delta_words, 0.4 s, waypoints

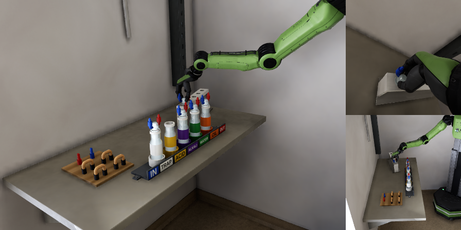R 37 421 1428, -1 100 0, -62 -1 78, 17, tips 16 33 123, 24 64 124, 7 66 124, -10 42 56. Base. Camera 1344, -1 33 94, 100 4 0

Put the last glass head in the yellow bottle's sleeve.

R right 1 up 129 near 10 cw 6 close 15t502521493i498491497m500490496r500499500 B500500500
